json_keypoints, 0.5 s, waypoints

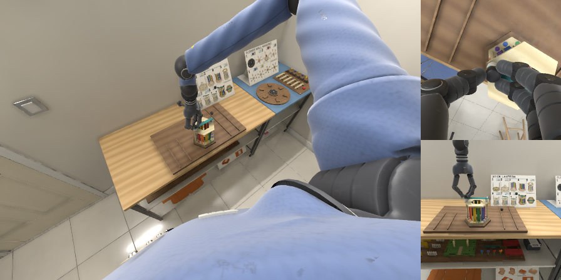R 696 -131 211, 0 0 -100, 65 -76 0, 12, tips 0 -18 176, 15 17 178, -15 17 178. Base. Head -20 55. Camera 126 -30 886, 53 -19 -82, -34 -94 0
{"arm": {"points": [695.3, -131.2, 331.1, 685.0, -118.7, 211.1, 706.2, -143.2, 211.0], "thumb": [0.0, -18.0, 175.7], "index": [15.2, 16.6, 177.7], "middle": [-15.2, 17.1, 177.6]}, "base": [0.0, 0.0, 0.000], "head": [-0.346, 0.962]}

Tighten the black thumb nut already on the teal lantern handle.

{"arm": {"points": [697.9, -130.1, 331.1, 700.8, -120.1, 211.1, 695.5, -139.3, 211.0], "thumb": [0.0, -13.0, 173.8], "index": [15.2, 10.9, 175.7], "middle": [-15.2, 11.4, 175.9]}, "head": [-0.344, 0.961]}
